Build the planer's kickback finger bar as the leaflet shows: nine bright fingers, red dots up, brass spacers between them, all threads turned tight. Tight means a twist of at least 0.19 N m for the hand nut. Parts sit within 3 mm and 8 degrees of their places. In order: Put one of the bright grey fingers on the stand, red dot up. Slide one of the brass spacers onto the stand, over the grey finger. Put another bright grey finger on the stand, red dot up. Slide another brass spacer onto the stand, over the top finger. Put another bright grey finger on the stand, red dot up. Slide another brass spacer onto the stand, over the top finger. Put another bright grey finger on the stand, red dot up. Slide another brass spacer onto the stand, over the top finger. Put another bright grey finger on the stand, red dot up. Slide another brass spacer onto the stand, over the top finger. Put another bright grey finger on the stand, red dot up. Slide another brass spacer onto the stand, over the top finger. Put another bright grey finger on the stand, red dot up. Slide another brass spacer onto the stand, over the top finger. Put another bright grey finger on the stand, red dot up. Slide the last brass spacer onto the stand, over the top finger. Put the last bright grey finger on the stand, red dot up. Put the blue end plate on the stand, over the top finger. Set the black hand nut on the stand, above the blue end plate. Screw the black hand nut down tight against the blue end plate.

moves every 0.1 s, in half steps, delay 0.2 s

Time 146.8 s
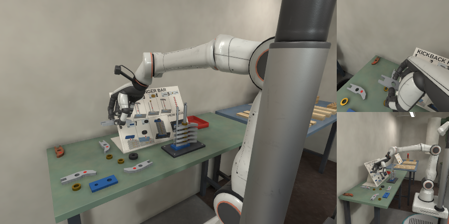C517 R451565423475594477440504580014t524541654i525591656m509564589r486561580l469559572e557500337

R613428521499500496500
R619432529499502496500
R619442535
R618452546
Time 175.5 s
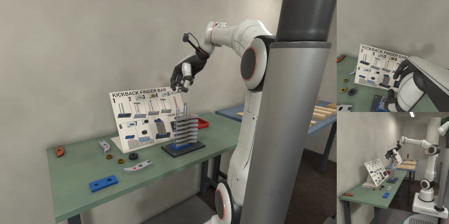C517 R510539455472595484465506593022t524536654i524597656m509562604r486558591l469557582e552500337

R440508491502538501500
R442510490500538500500l501499501
R443512486500536500500l501499501
R444514484501538503500
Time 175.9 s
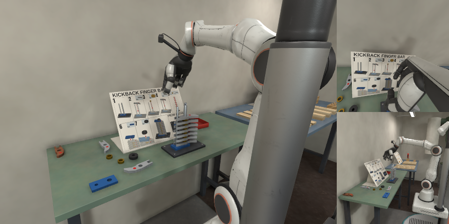C517 R496541454470595493494505600022t524536654i524597656m509562605r486557593l469556584e556501331

R444518484501540503500
R443522480500542500500
R440528477498546499500
R436538469497554501500
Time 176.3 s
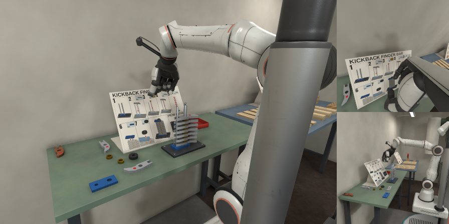C517 R484544451468595503523504597022t524536654i524597656m509562605r486557594l470555585e559501332

R430550461497560501500
R426568449498568499500
R427582439496576499500
R429592432496578501500
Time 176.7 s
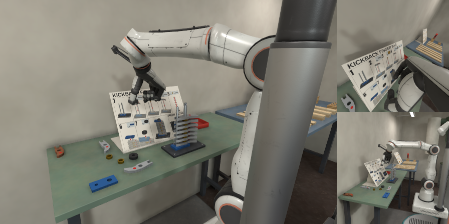C517 R470553445472595517562504579022t524536654i524597656m509562605r486557594l470555585e555500341

R434598429494578500500
R439602426494578500500
R441604429494574500500
R453608443494560500500
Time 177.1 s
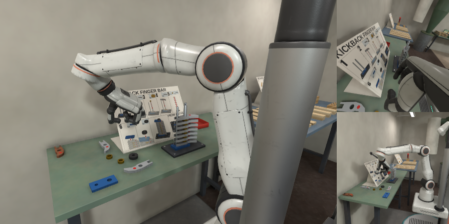C517 R456572431486594530595505531022t524536654i524597656m509562605r486557594l470555585e532503353

R470606463494540500500
R487586481495520503500
R498556493495506503500
R503528497495502503500
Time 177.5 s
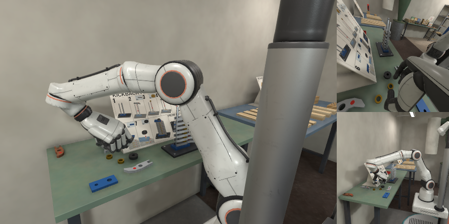C517 R447594420499594533600504492022t524536654i524597656m509562605r486557594l470555585e510512360

hold
hold
hold
R503500499
